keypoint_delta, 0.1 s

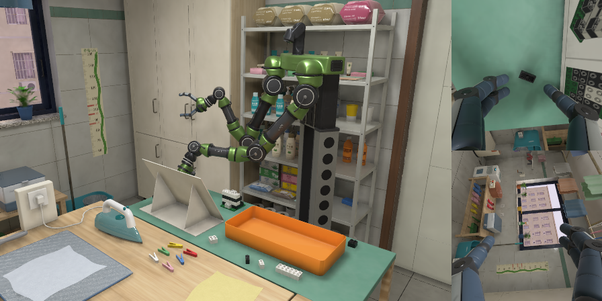R -264 375 2188, -100 0 0, 0 -100 0, 106, tips 0 -63 146, 12 61 147, -12 61 147. L -222 793 1874, 0 100 0, -80 0 -60, 55, tips 0 37 145, 12 -37 147, -12 -35 146. Base. Camera 840, 0 29 96, 100 0 0

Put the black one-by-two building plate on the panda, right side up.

R500500500500496500500505500t500500500i500500500m500500500 L500500500504500502496501497t500496500i500503500m500503500 B500500500
